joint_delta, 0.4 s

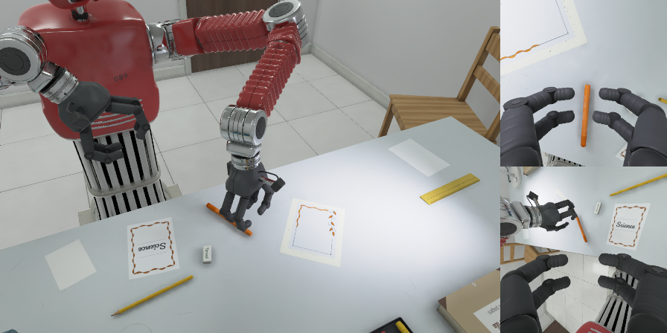R joints 117 34 -77 111 103 -69 172, 497 25 233, 17 56 -81, 4 -83 -56, 40, tips 18 -28 131, 18 28 131, -18 28 131, -18 -28 131. L joints -53 141 59 95 -80 68 -11, 621 230 47, 16 1 -99, 47 -88 7, 31, tips 18 27 130, 18 -20 128, -18 -20 128, -18 21 128. Torso joints 240. Camera 1094 -13 675, -67 34 -66, 42 90 3

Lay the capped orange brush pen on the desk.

R500500500500499500501500t500500500i500500500m500500500r500500500 L581413457687307426660507t500500501i500493502m500493502r500506503
